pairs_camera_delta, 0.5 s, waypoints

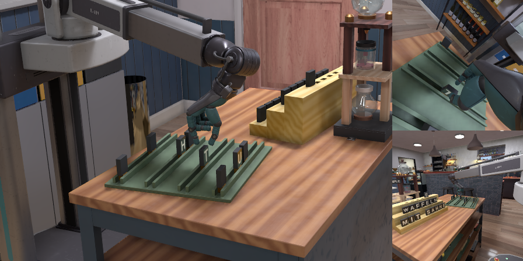R 20 24 1664, 9 95 31, -93 -3 37, 8, tips 15 28 122, 15 68 123, 6 36 87, -9 31 79, -18 32 71. Camera 664, -5 -94 -33

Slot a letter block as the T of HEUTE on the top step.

position x=+1 y=+22 z=+8 grip=-8 thumb thumb_x=+0 thumb_y=+7 thumb_z=+0 index index_x=+0 index_y=-2 index_z=+0 middle middle_x=+0 middle_y=+0 middle_z=+0 ring ring_x=+0 ring_y=+0 ring_z=+0 little little_x=+0 little_y=+0 little_z=+1
